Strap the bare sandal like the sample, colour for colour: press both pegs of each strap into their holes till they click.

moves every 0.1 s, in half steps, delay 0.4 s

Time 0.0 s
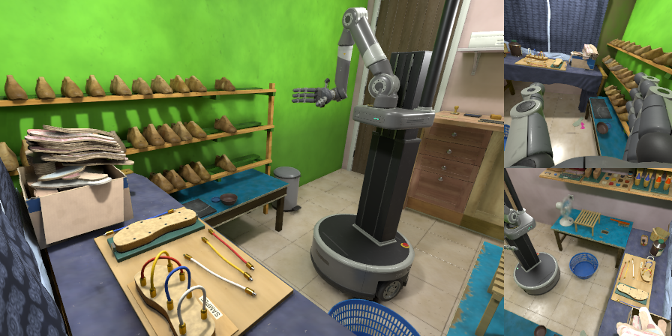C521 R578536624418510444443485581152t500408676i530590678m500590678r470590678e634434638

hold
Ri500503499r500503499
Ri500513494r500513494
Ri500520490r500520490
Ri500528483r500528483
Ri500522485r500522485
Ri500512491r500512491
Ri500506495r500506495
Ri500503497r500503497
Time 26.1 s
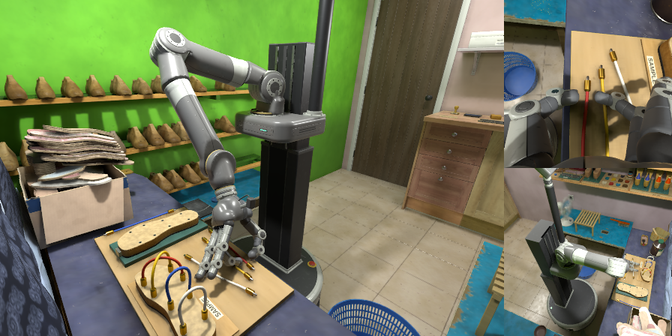C521 R501617389532578446423488438023t500474658i530619662m500520660r470620661e437487472

Rt500504500m500495500
Rt500504501m500495500
Rt500504501m500495500
Rt500504500m500496500
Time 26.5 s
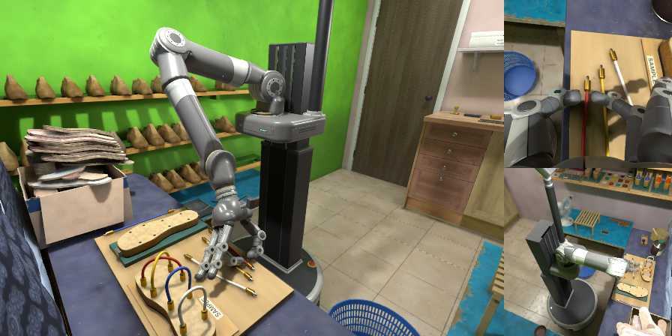C521 R501618389532578446423488438014t500477657i530619662m500515660r470620661e437487472

Rt500505500m500497500
R500504500t500505500m500495500
Rt500505500m500499500
R498500501t500500499m500499500
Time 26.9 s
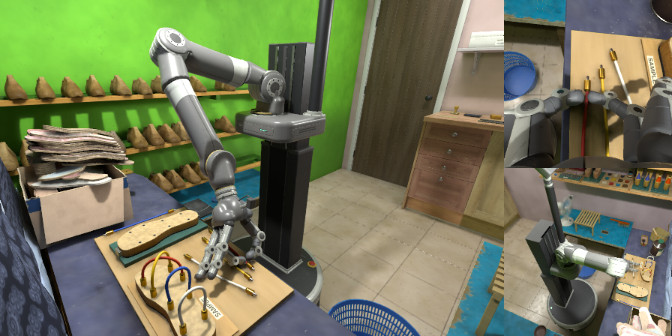C521 R501618389532578446423488438004t500482658i530619662m500509660r470620661e437487472

R498488501t500503498i500504496m500494497r500503497
R498470504i500503498r500502499
R498456507i500502498r500501499
R499452508t500504498i500500499m500493496r500499500
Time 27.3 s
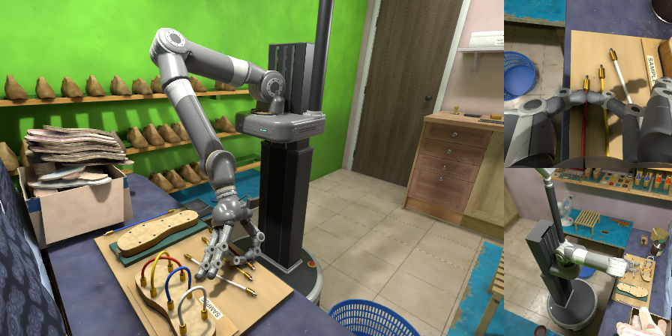C521 R500618389532578446423488438000t500485658i530619662m500507661r470620661e437487472

R500456506t500505498i500496503m500492496r500495504
R498464504i500492506m500491495r500492506
R500480503t500506497i500492506r500492506
Ri500492505m500489494r500492505
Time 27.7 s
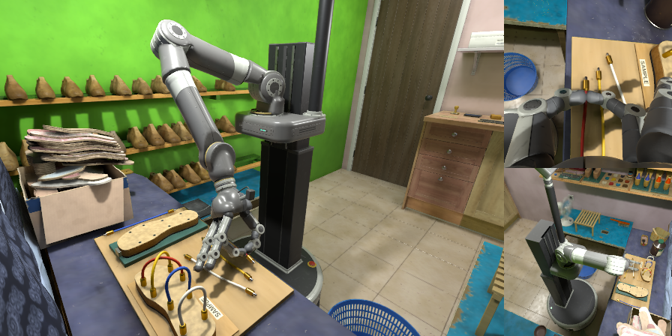C521 R500611390532578446423488438000t500485658i530620661m500506661r470620661e438481475

R500500500t500507496i500492505m500489493r500492505
Ri500492505r500492505
Ri500492505r500492505
Ri500492505r500492504
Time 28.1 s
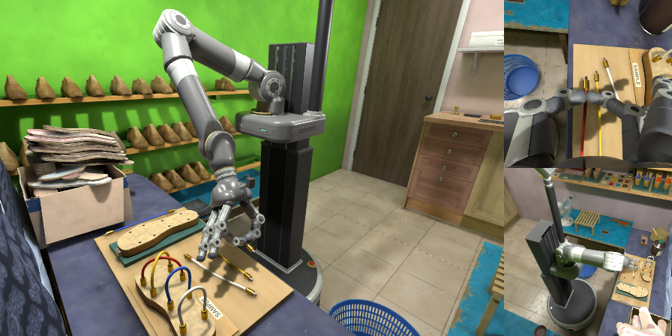C521 R500604391532578446423488438000t500485658i530612667m500506661r470612667e440474477

Ri500493503r500494503
Rr500495502
R498498501i500497501r500495502
R497492503i500498501
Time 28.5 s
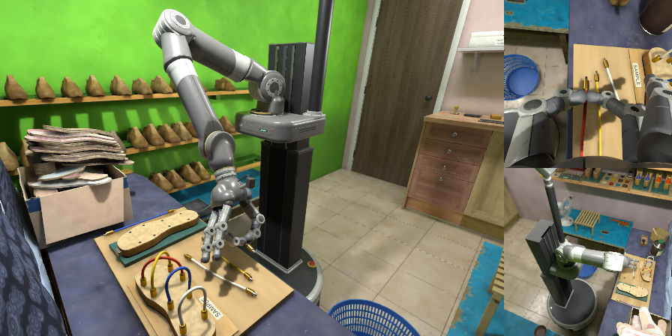C521 R500604391532578446423488438000t500485658i530603673m500506661r470603673e440474477

R495484507i500498501
R491472514
R486458518
R480444523
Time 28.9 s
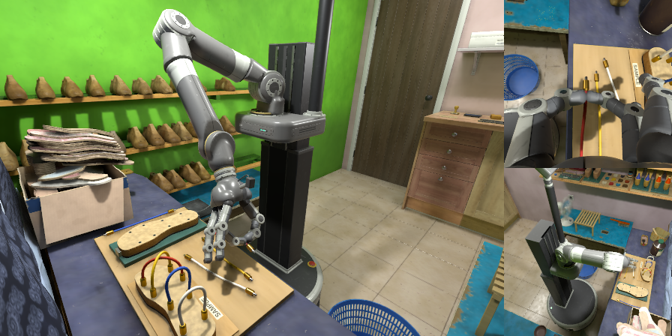C521 R500604391532578446423488438000t500485658i530597675m500506661r470596676e439474478

R477434528
R473420529498498504500t500508496m500488492
R470412526497496508500t500509495m500486491
R467414521495494512500t500510494m500484489
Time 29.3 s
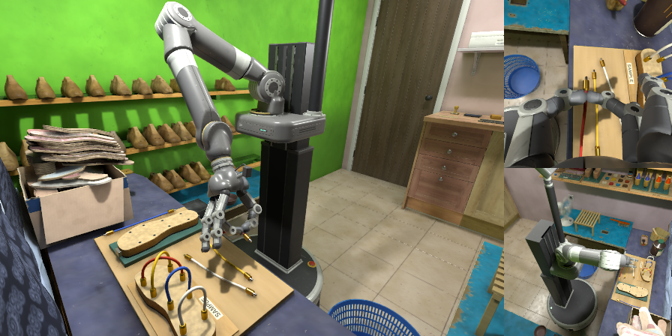C521 R497597395532578446423488438000t500485658i530595676m500506661r470595676e440468483

R461418510493492519500t500512493m500481487
R455426500491486529500t500513492m500480486
R451436493489482536500t500514491m500478484
R444450485487478543500
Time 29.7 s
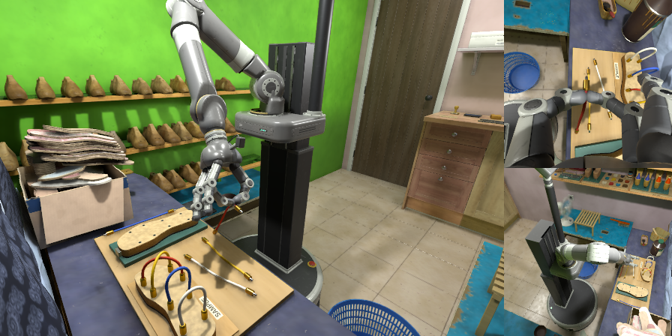C521 R491579401529578445424483437000t500486658i530595676m500506661r470595676e446452497

R438460477488474550500m500477484
R432472474491470553500
R431480473492466555500t500514491
R428488475495466555500
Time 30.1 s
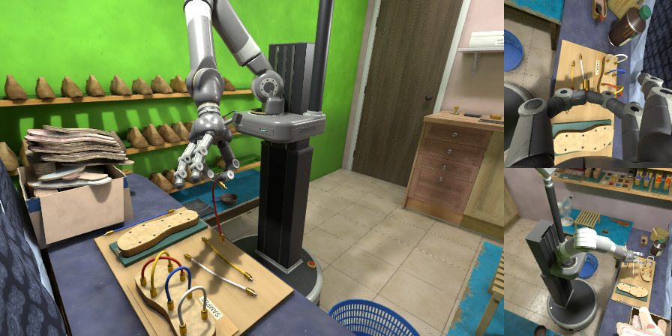C521 R480563401516579441439461431000t500486658i530595676m500506661r470595676e459437507

R428492475498466555500t500515491
R429496474499466554500
R427498474499466554500m500477483
R425500475502466554500
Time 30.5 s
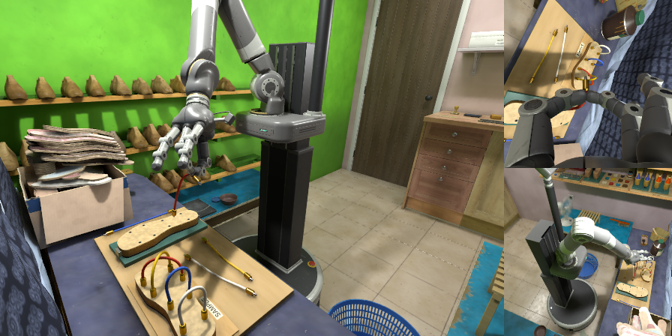C521 R465558395499578437478439424000t500486658i530595676m500506661r470595676e470431505

R425504475505466554500e516508451
R425508475508466554500
R424514477509468553500
R427522474511468552500
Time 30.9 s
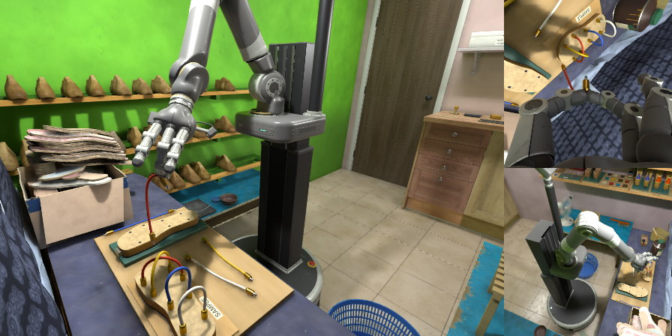C521 R448557389485574435525439425000t500486659i530595676m500506662r470595676e475430497

R428530475511470549500
R432540477513474542500
R438550480513478536500
R449558484511482528500
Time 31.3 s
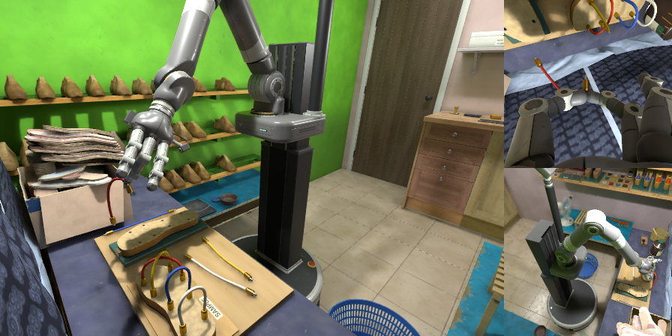C521 R432559383474570433565461434000t500486659i530595676m500506662r470595676e477433486

R460564487508488522500
R471566494506494513500
R486564499504496507500
R501558510
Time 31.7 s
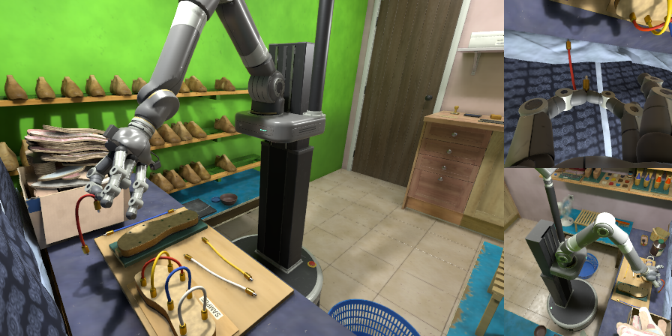C521 R417568378467567434585490448000t500486659i530595676m500506662r470595676e476441472

R511548519500502500500
R521538527502502499500t500512493i500498501m500481487r500499501
R529532533t500508495i500497501m500486491r500497501
R534526539i500498501m500487492r500498501
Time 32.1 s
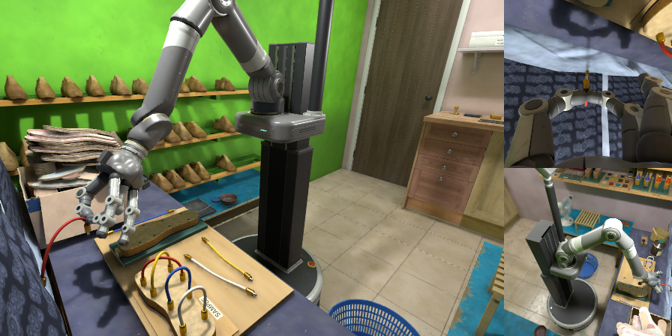C521 R412582377465567434588500453000t500486659i530595676m500506662r470595676e472451462

R537522542t500507496i500501500m500488493r500500499
R537520542t500505497i500505498m500492495r500506498e501498502
R534520542i500510495r500511495
R529518536i500511494r500512494
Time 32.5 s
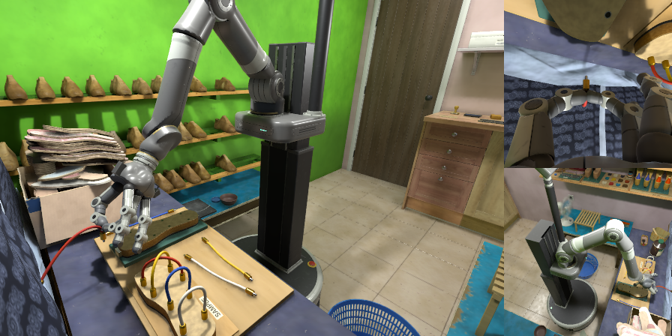C521 R417590383464567435588500452000t500486659i530593677m500506662r470593677e473455458

R525516529i500511494r500510494
R518514521i500508496r500507496
R513510515i500505497r500505497
R508506509
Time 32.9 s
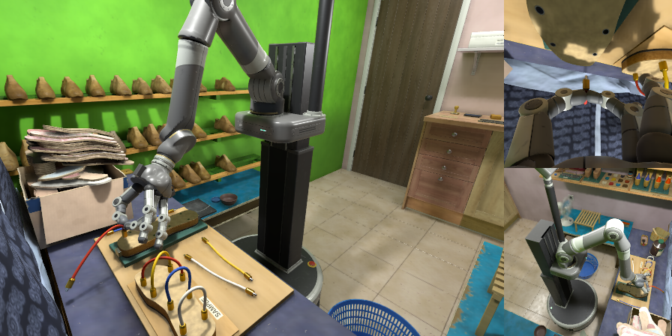C521 R425595393464567435588500452000t500486659i530599674m500506662r470600674e474455458

R505504506i500501499r500502499
hold
Ri500501499
hold
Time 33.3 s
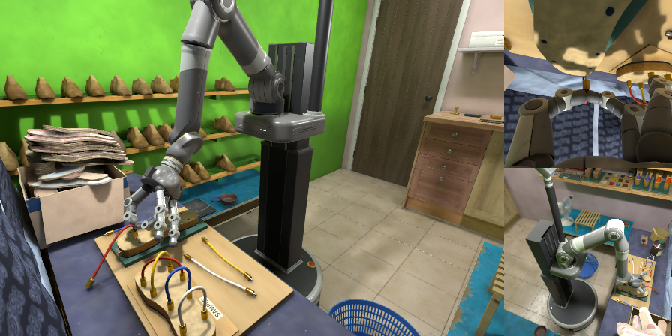C521 R428597397464567435588500452000t500486659i530609669m500506662r470609669e474456457

hold
R500500500
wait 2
R502502499
R503506497
R505508496
R506510498
R506512500
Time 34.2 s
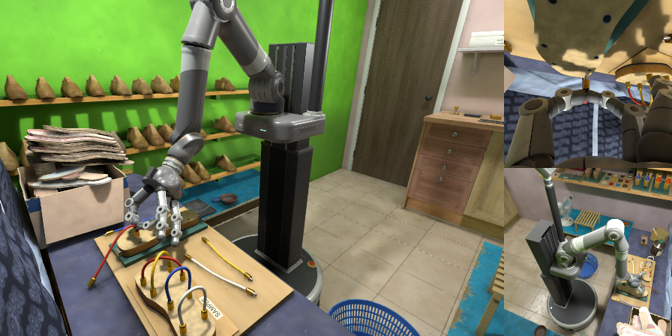C521 R429598397464567435588500452000t500486659i530610668m500506662r470610668e474456457

R503512500
R501510502
R501510504
R501510504i500501500r500501499
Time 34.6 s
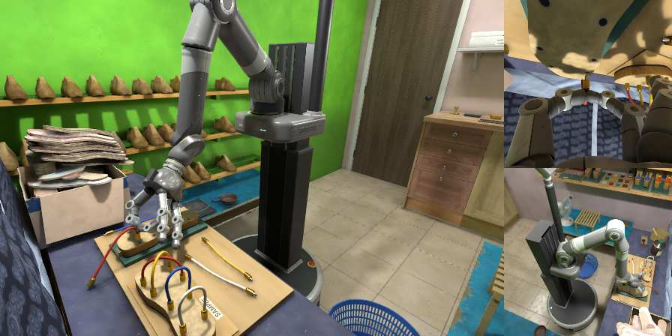C521 R430600397464567435588500452000t500486659i530610668m500506662r470610668e474457455

R501510502i500502499r500502499
Ri500502499r500502498
Ri500502498r500503498
Ri500503498
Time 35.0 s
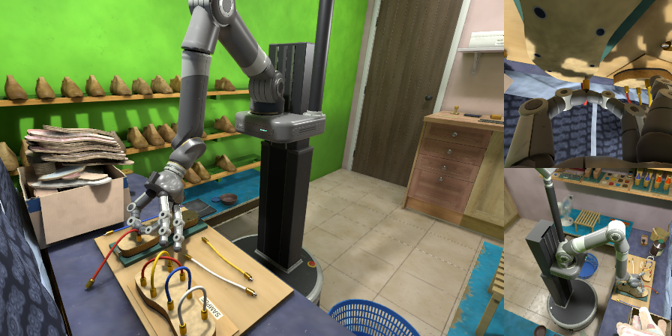C521 R430601397464567435588500452000t500486659i530610668m500506662r470610668e473459454

Rr500503498
hold
Ri500501499
hold
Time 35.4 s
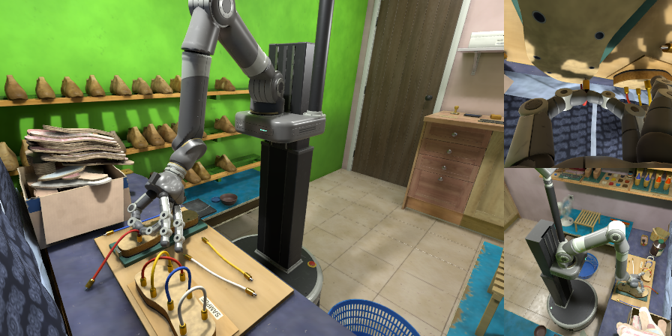C521 R430602397464567435588500452000t500486659i530613666m500506661r470613666e473459454

hold
R498512501
R498516501
R497520500
R497524500
R497526500
R498530501r500501499
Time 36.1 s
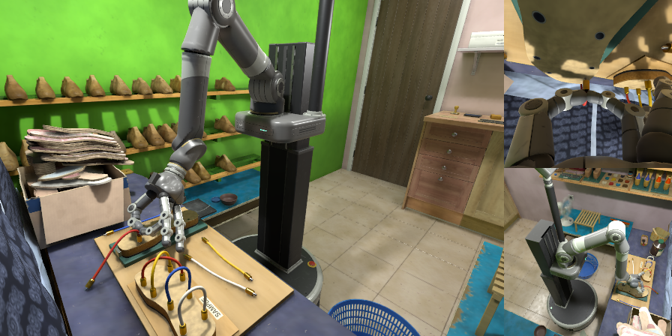C521 R430602397464567435588500452000t500486659i530615664m500506661r470615665e473460454

R499526498
hold
R500516497
R502508499
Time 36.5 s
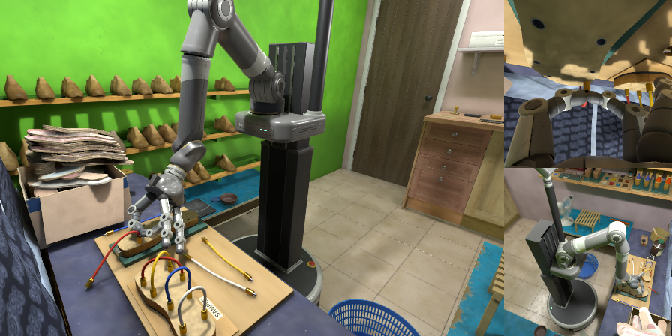C521 R430604397464567435588500452000t500486658i530616664m500507660r470615665e472461453

R501500502t500505499
R501494502
R501496502
R501498502t500506497i500499501m500491495r500499501
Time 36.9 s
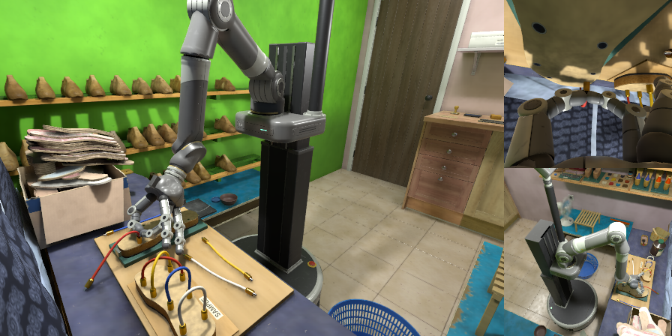C521 R430604397464567435588500452000t500486657i530616664m500507660r470616664e472462453

Ri500498502m500490495r500497502
Rt500507496i500494504m500490494r500493505
Ri500492505m500489493r500492505
Ri500492505m500488493r500492505
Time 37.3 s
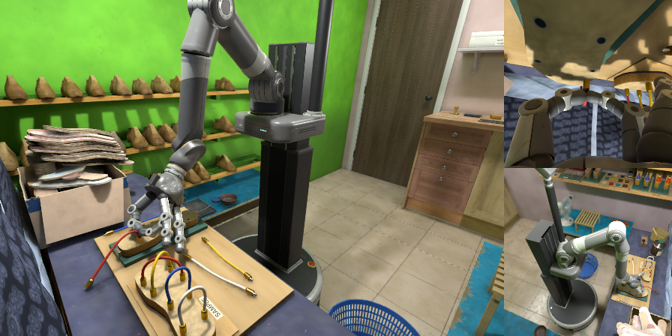C521 R430603397464567435588500452000t500486659i530616664m500506661r470616664e473460453

Rt500508495i500492505m500488492r500492505
Ri500492505m500487492r500492505
Ri500493504m500488492r500493504
Rt500501498i500502499m500498496r500502499
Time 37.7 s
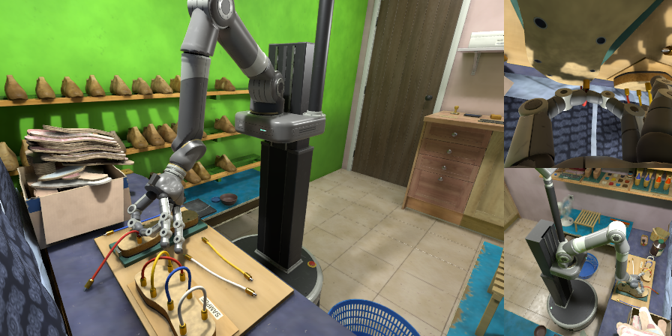C521 R430603397464567435588500452000t500486659i530610668m500506662r470610668e473460453

R500498500t500487500i500515490m500516499r500516490
R501496502t500478502i500522484m500525500
Rt500477503i500517488m500527502r500516489
R504494507t500485502i500510492m500518501r500511491
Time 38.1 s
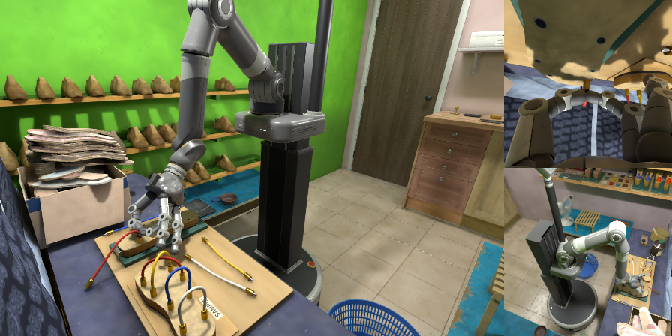C521 R430603397464567435588500452000t500486659i530601673m500506662r470601673e473460453

R506488513i500505496
R509474516499504496500t500497499
R508464515498510491500t500499499
R501462504496522480500r500501499
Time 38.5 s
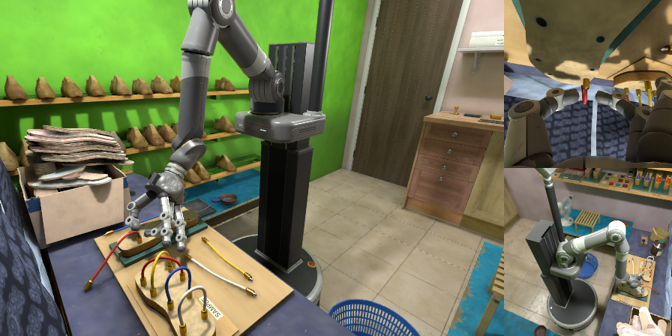C521 R430602397464567435588500452034t500469660i530620661m500526661r470617663e473459454

R495468491492536467500
R491476484490546458500
R490482482490552453500
R489488481490556453500
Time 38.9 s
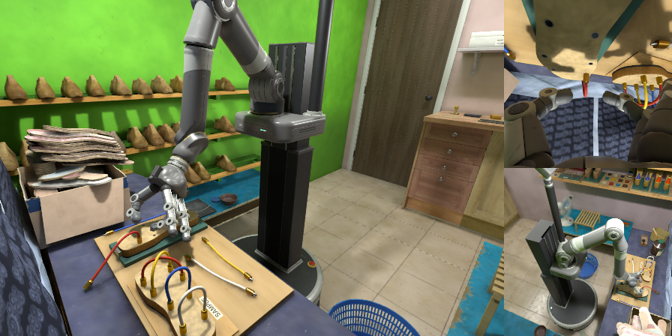C521 R432597400464568436586497449049t500462660i530625657m500535662r470624657e475454458

R490492482490558455500
R491494481490558458500
R490494482491560460500
R490496482493562461500
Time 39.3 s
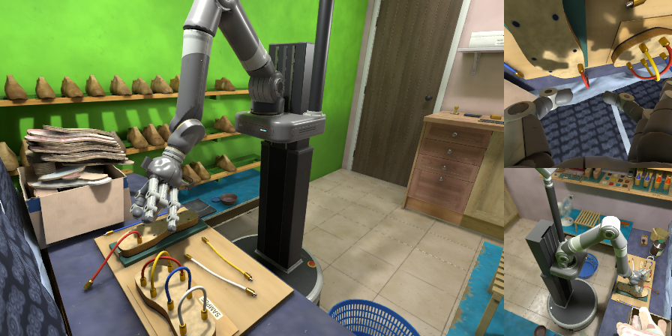C521 R431592398465574443559470425049t500463660i530625657m500535662r470625657e474447465

R491498484492562464500
R491498484492564467500
R491500484492564467500
R491502484492566470500
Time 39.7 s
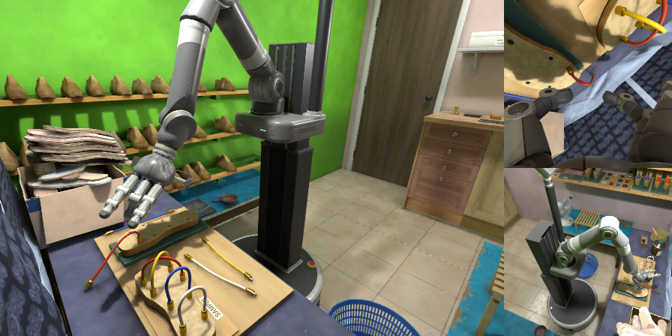C521 R428590394467582453507452413049t500463660i530625657m500535662r470625657e474446467

R490502485495568473500
R490500482495568476500
R491502481494568478500
R491506484496568480500
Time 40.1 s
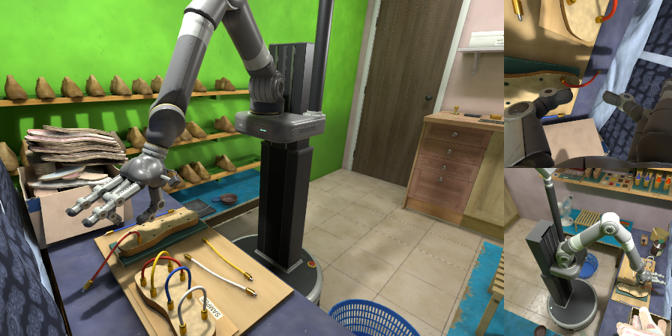C521 R426590391470588463452452426049t500463660i530625657m500535662r470625657e481448460

R491508484496570480500
R491512484495572483500
R490518485495572486500
R490524485498572489500
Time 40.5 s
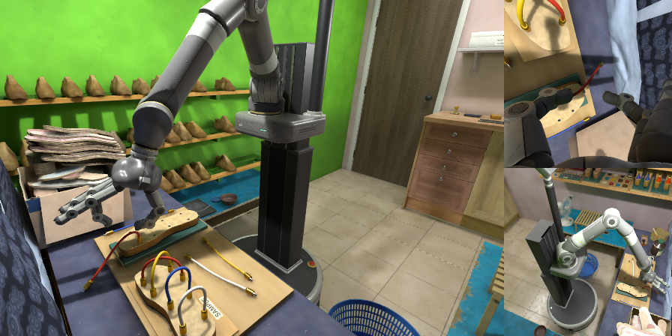C521 R424591387472592474413464465049t500463660i530625657m500535662r470625657e498456446

R491532484496570490500
R491550484496562493500
R491562487499550496500
R495556491500530497500
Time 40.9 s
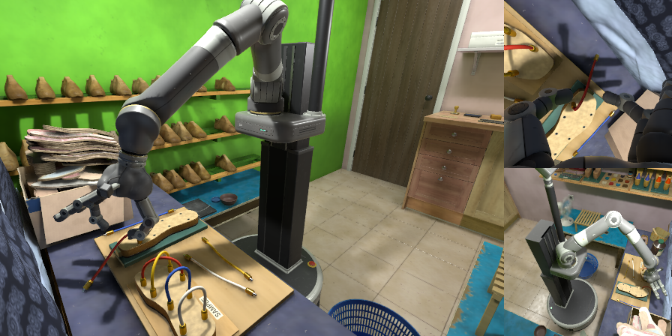C521 R422594384474596486404477518049t500463660i530625657m500535662r470625657e508470436

R498540494499514498500e496542490
R499520498
hold
hold
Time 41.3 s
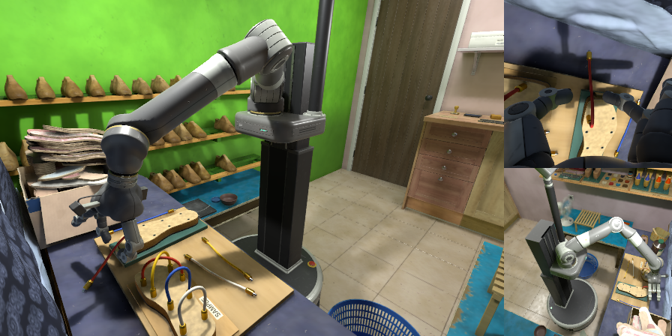C521 R420604381476597497422483561049t500463660i530625657m500535662r470625657e510489428

hold
hold
R493500495499500498500t500504498m500496498
R485498489495498497500t500505498
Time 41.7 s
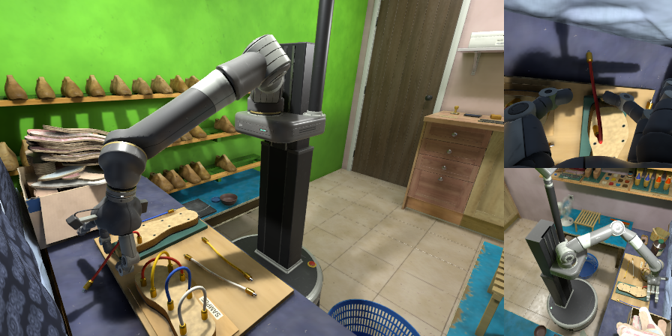C521 R420609380477597498426484566049t500463660i530625657m500535662r470625657e510494427

R473500481491496492500m500496499
R465500475486496491500m500495500
R461502473486494491500t500505500m500495500
R466506474488494492500t500506500m500495500
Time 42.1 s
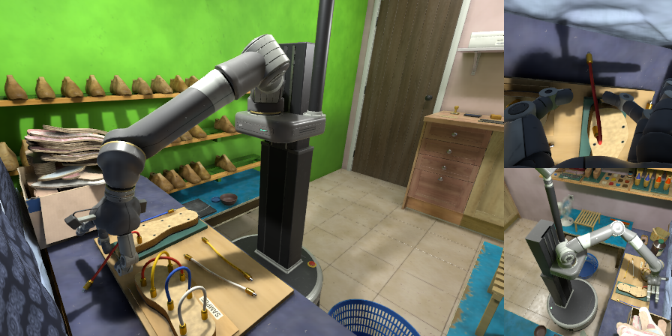C521 R419609379478597497426485566046t500464659i530625657m500533661r470625657e509494427

R476516481490496495500m500495500
R486526491495498497500m500495500
R497528497496500498500t500503500m500495500
R500522503m500495500
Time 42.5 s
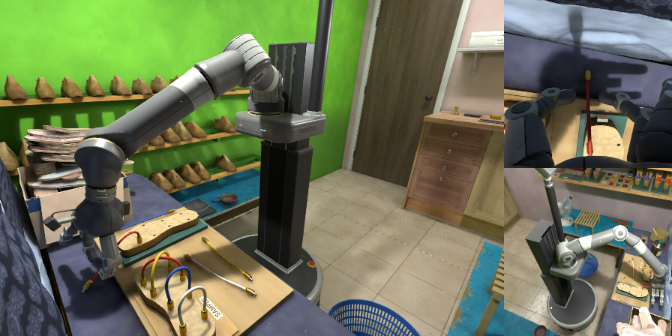C521 R412610373484598488423496564036t500469658i530625657m500528660r470625657e497494428

R504514505t500503500m500495500
R504508505t500504500m500495500
Rt500504500m500495500
Rt500504500m500495500
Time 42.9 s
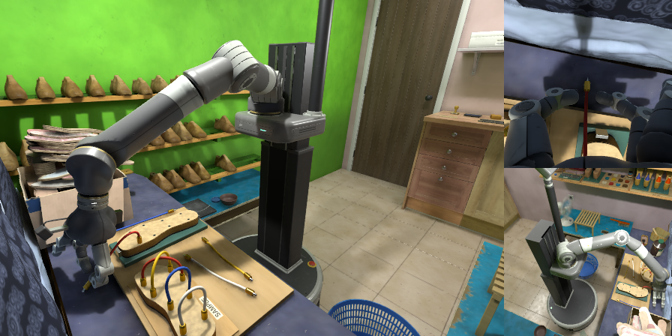C521 R409615371487598484422500563026t500473658i530625657m500522660r470625657e491498429

Rt500504500m500495500
Rt500504499m500495500
Rt500505499m500495500
Rt500505499m500495500
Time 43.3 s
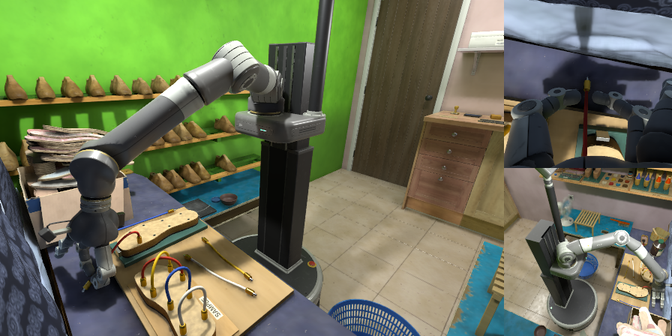C521 R410617372487598483422500563016t500477658i530625657m500516660r470625657e491498429

R500502500t500505500m500495500
Rt500504500
Rt500504500m500495500
R500498500t500505500m500494500
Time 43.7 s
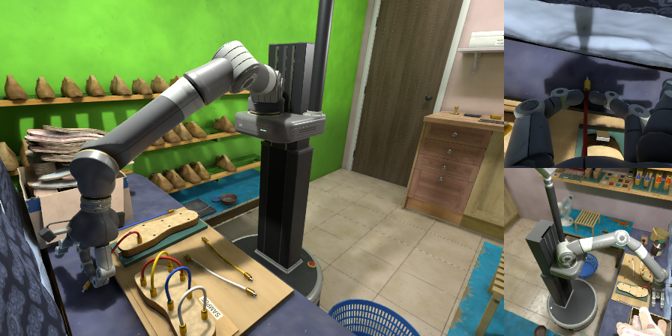C521 R410617372487598483422500563006t500481658i530625657m500511660r470625657e491498429

R500486500t500506499m500495499
R499472498t500504497i500499501m500494496r500499501
R497466497t500510494i500494505m500486491r500494505
R497470497t500514491i500493506m500478485r500493506
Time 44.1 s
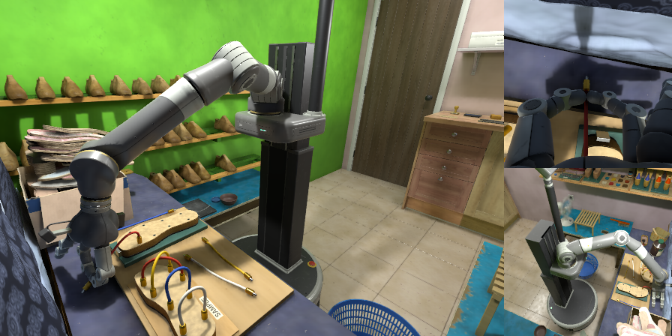C521 R410617372487598483422500563000t500484659i530625657m500507661r470625657e491498429

R499482498t500515490i500492506m500476483r500492506
Ri500492506r500492506
Ri500492506m500477483r500492506
Ri500492505r500492505
